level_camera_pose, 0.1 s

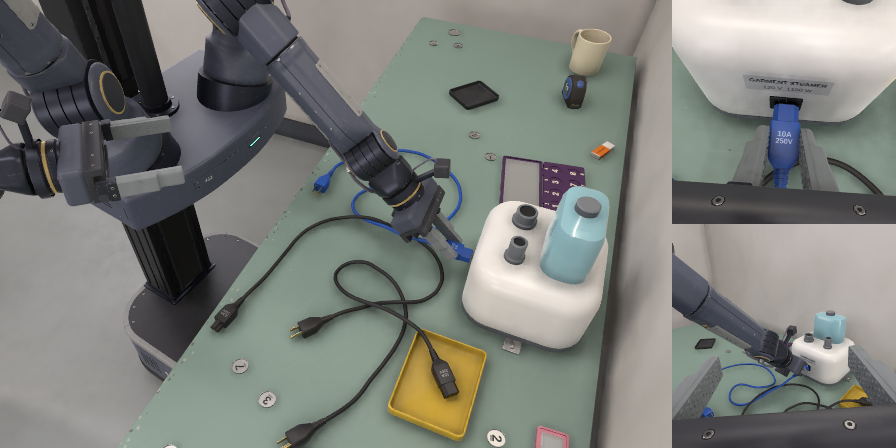R -215 428 532, 94 7 34, 34 -8 -94, 110. L 197 721 622, 65 71 -27, -40 1 -92, 25. Camera 782, -1 73 68, 100 1 0
R446607383594507534534492406110 L549680405565571473460501408025

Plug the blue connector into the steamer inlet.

L551680405565571473460501408000
